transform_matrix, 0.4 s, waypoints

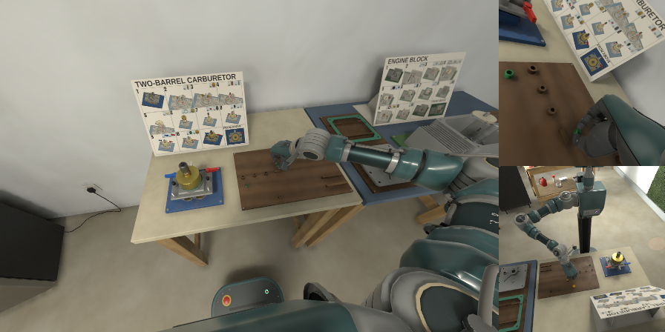R 519 -207 20, 6 -8 -100, 86 50 1, 0, tips 15 36 124, 16 58 125, 6 44 71, -10 40 63, -21 40 57. Base. Head -10 52. Camera 127 -18 548, 60 -10 -79, -17 -98 0
matrix: -0.500 0.864 0.060 0.519 0.860 0.504 -0.080 -0.207 -0.099 0.011 -0.995 0.020; gripper: 0.000; thumb: 0.015 0.036 0.124; index: 0.016 0.058 0.125; middle: 0.006 0.044 0.071; ring: -0.010 0.040 0.063; little: -0.021 0.040 0.057
base: 0.000 0.000 0.000
head: -0.175 0.908

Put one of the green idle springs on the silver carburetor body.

matrix: -0.365 0.930 0.046 0.504 0.926 0.368 -0.086 -0.155 -0.097 0.011 -0.995 0.051; thumb: 0.016 0.044 0.123; index: 0.017 0.052 0.124; middle: 0.006 0.044 0.068; ring: -0.010 0.040 0.061; little: -0.021 0.041 0.054
